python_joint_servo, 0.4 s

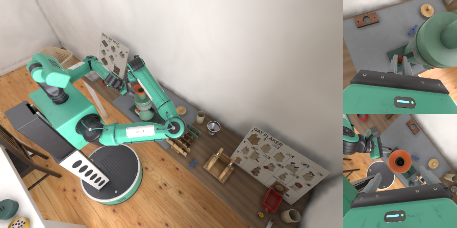R joints 104 50 -69 124 -72 89 19, 453 -142 396, 20 32 -93, 86 -50 1, 110. L joints 72 29 -78 132 -131 89 65, 470 7 174, 47 -29 -84, -52 -85 0, 14. Torso joints 623. Base. Camera 17 -826 1158, 42 40 -81, 68 -73 -1
right.servo_j([1.811, 0.871, -1.208, 2.160, -1.256, 1.558, 0.333])
right.gripper.move(0.110)
left.servo_j([1.250, 0.511, -1.368, 2.298, -2.291, 1.549, 1.137])
left.gripper.move(0.014)
torso.move(0.623)
base.move(0.000, 0.000, 0.000)

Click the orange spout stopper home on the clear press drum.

right.servo_j([1.811, 0.872, -1.208, 2.162, -1.256, 1.558, 0.334])
left.servo_j([1.280, 0.506, -1.367, 2.300, -2.272, 1.564, 1.149])
left.gripper.move(0.032)
